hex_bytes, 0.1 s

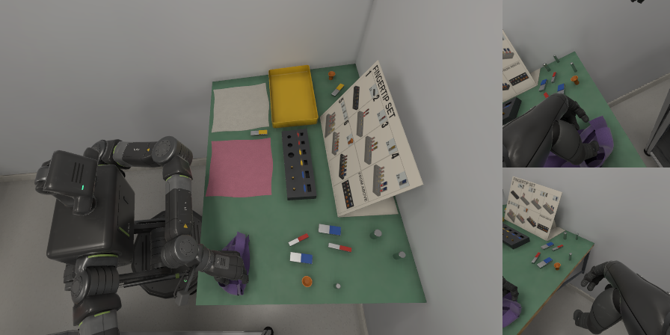R -82 643 -172, -9 91 41, 98 1 20, 42, tips 15 18 124, 24 75 125, 7 75 125, -10 40 66, -22 39 60. L -164 789 20, 1 97 -26, -100 0 -2, 22, tips 15 -21 124, 15 -73 126, 6 -43 74, -10 -40 66, -21 -40 59. Base. Camera 846, -13 89 45, 99 14 0

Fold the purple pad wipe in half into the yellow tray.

80080080080080080091E8008008008008008008008008008008008008008008007F97FF786800800800C4D800800800800800800800800800800800800800800800800800800
